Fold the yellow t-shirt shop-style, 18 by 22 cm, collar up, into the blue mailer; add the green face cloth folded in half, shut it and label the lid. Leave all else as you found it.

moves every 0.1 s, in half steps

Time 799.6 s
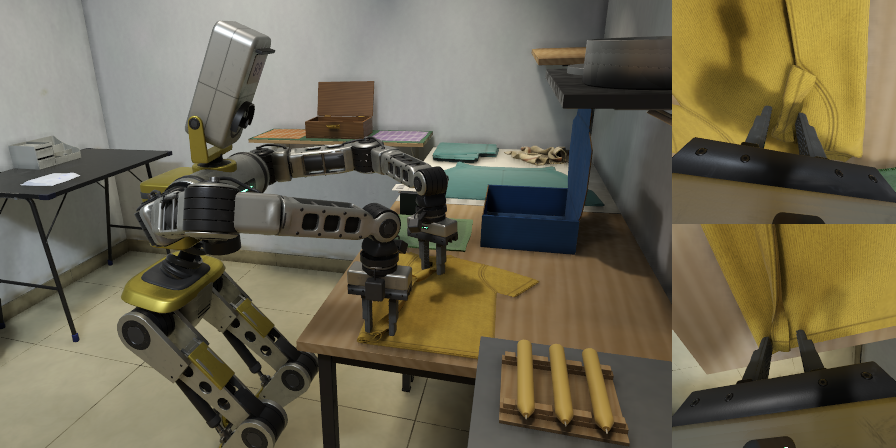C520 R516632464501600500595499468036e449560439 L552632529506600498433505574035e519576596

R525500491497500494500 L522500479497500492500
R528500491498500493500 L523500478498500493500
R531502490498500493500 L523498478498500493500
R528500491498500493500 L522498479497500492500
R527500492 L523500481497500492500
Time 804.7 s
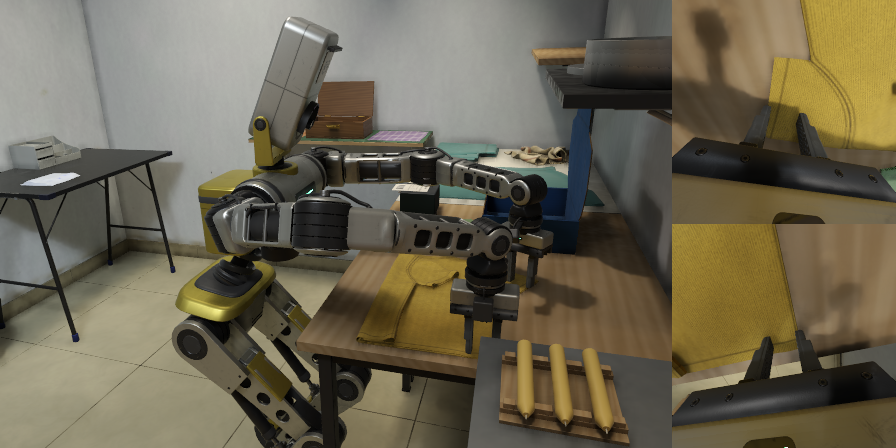C520 R559635449500600500595500468032e492564428 L598635515500600500434501575039e555580573

hold
hold
hold
R499504501500500500495 L500504503501500501495
R497504500500500500490 L499504504501500501490
R496502502 L497504503
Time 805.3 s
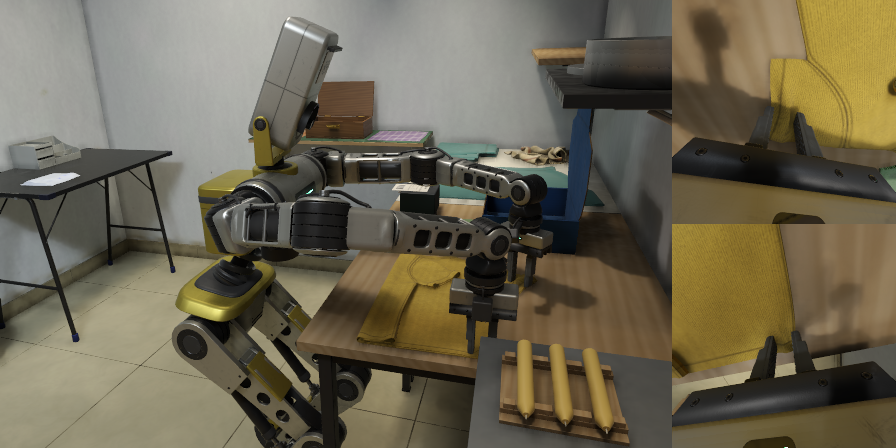C520 R558635449501600500595500468022e491564428 L598635516500600500434500575029e555580573

R497504500500500500497 L497504503500500500495
R497504500 L496504504
R497502500499500501496 L496504504500500500495
R494504500
R496504502500500500496 L497504503501500501494
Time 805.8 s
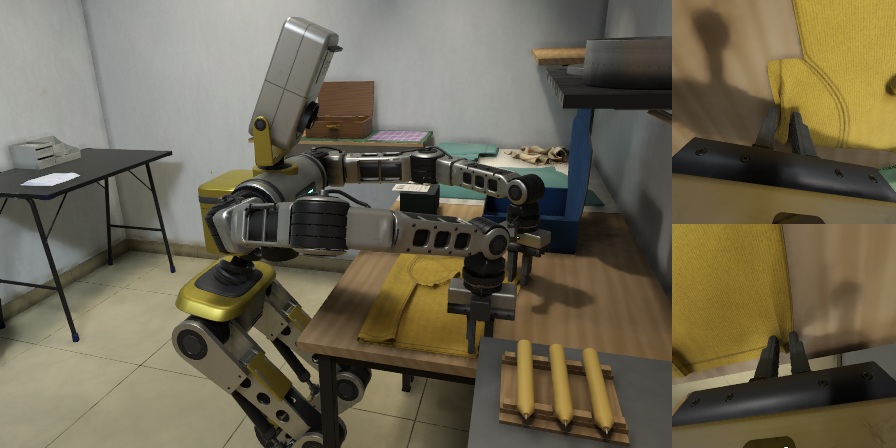C520 R558635450500600500595500468012e491564428 L597635517501600500434500575014e555580575

R496502502 L496504504
R497504500500500500497 L497504506500500500496
R496504502 L497504506
R496502502501500501497 L497504503500500500497
L497504503
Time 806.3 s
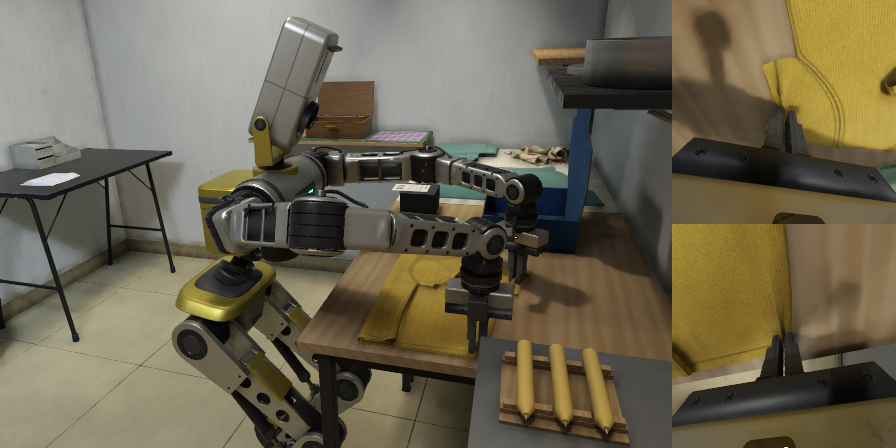C520 R557635450500600500595500468005e490563427 L597635517501600500434501575006e556580577

R497504500 L496504504
R496504502 L496504504
R494502500 L496504504
hold
hold
hold
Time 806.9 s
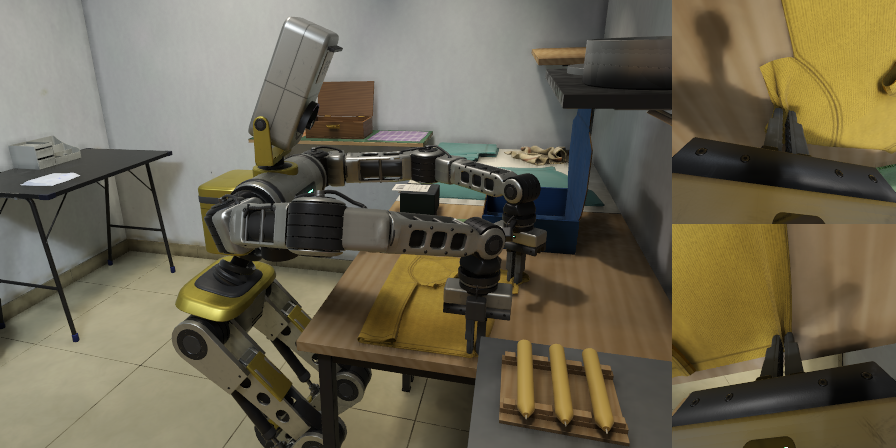C520 R556635450500600500595500468005e490563427 L596635518501600500434501575006e556580579

R496498502 L489488506500492503500
R494494503 L478472509500484503500e501476523
R494490503 L472462509500482500500e502472524
R493488502 L471464508500482500500
R493490502 L472468509500482500500
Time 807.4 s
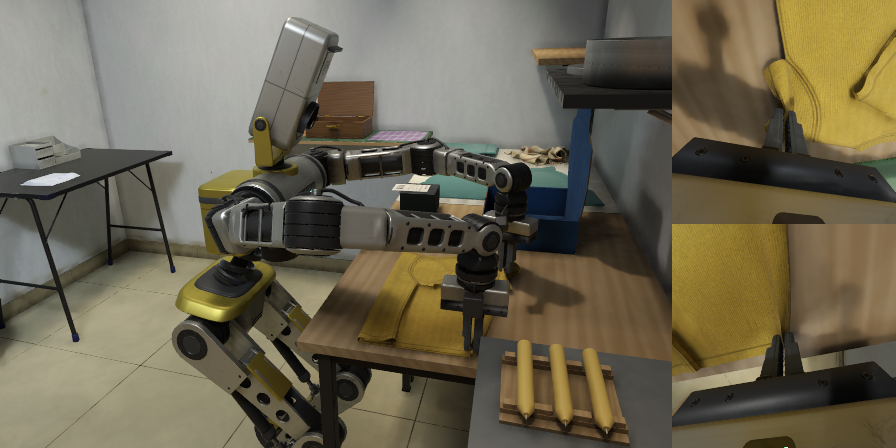C520 R555633451500600500595500468005e488562426 L590628520500600500425500566006e556575584

R494490503 L472470509500482500500
R494490503 L472472509501484501500
R493492502 L472474509501484501500
R493492502499500499500 L473478508500482500500
R493492502 L473478508499482499500
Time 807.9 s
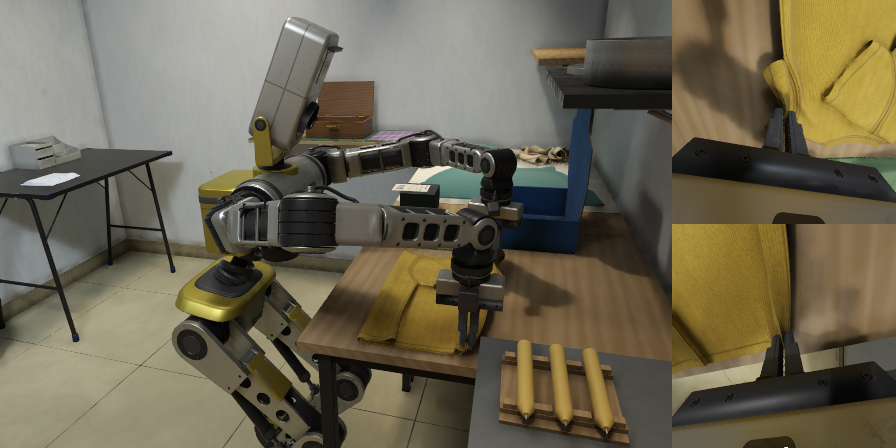C520 R553631451500600500595500468005e487561425 L583621523500600500415500553006e556572589

R493492502498500496500 L473478508497484497500
R493492502 L473480508498484496500
R493492504498500496500 L472484509500482497500
R493494504 L472486509499482499500
R493496502500500497500e491490497 L473490508499484499495
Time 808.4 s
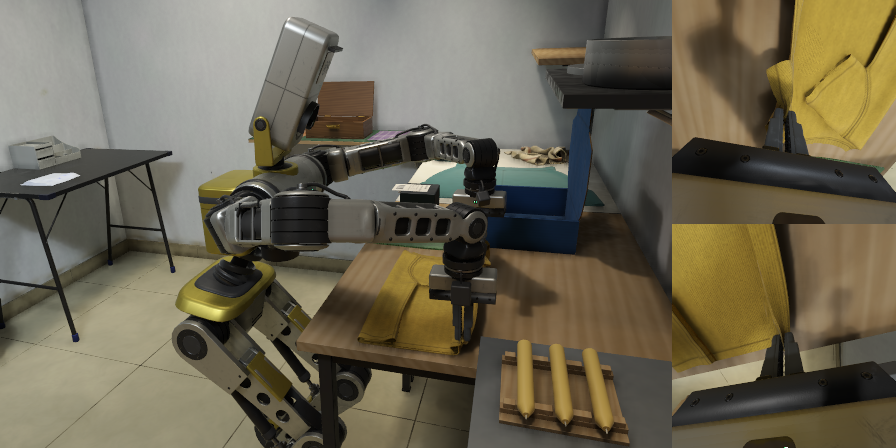C520 R551629452504600499595496468005e484560424 L575616525504600499408504538005e555569595

R493498502500500497500 L475494506497484497500
R492500503498500496500 L473498508498482496500
R492500503497500494500 L475502509497482494500
R492500503498500493500 L475508509497484494500
R492502503498500493500 L476512508496484496500e496496519
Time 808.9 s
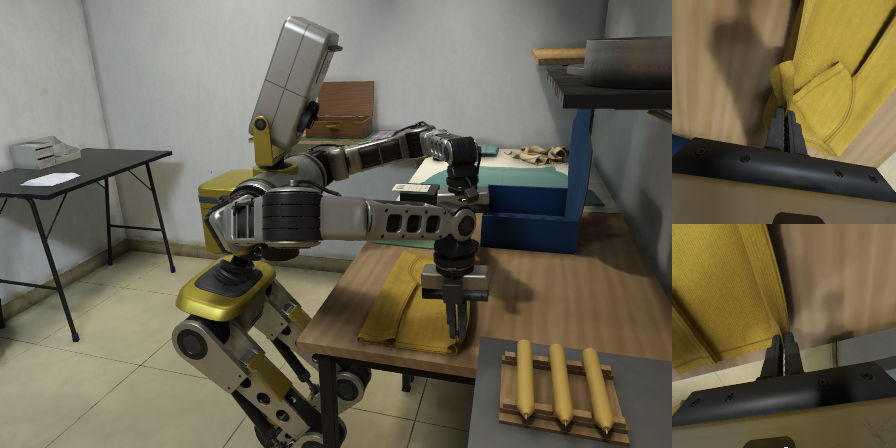C520 R549629453508600498594491468005e481558423 L568616527508600497403509523004e555568600

R490502502498500493500 L476514508496482496500
R490502502497500494500 L473514508497482494500
R490502502497500494500 L475516509497484494500
R493504502498500493500 L478516506496484493500
R493504502498500493500 L478516506494484495500
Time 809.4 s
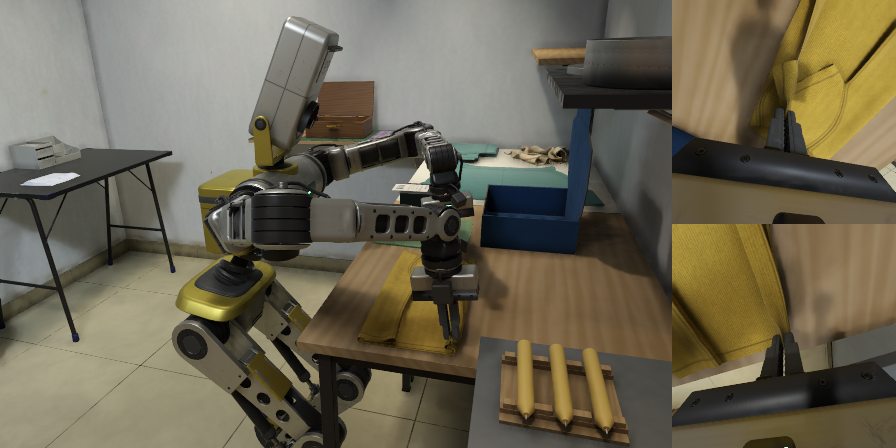C520 R546629454514599495594485468005e477558421 L562620530514599495401515506004e554568604

R493502502497500494500 L479516508496484496500
R494502503497500494500 L479518508496484496500
R494504503498500493500 L480520506494484495500
R493506502498500493500 L480520506494484495500
R493506502498500493500 L480520506494484495500
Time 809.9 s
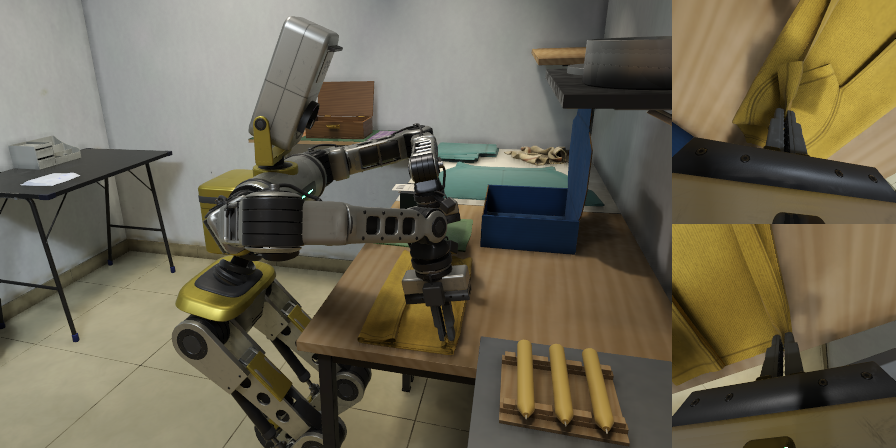C520 R544630454520598493592479469005e475559420 L556625531520598492402519490004e554570607

R494506500498500493500 L482522505494484495500
R496504502497500494500 L485522505496486496500
L489514503497492497500
L496504502
hold
